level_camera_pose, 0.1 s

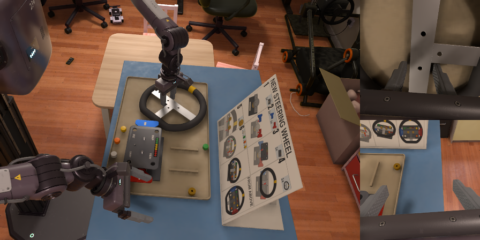R -28 765 387, 75 66 7, 10 0 -100, 110. L 22 892 883, 0 100 1, -66 1 -75, 44. Base. Camera 919, 6 75 66, 100 -8 0
R493691347575566507510500400110 L505723471500600501434501425044 B500500500

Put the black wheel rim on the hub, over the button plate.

L505723471500600500434501425000
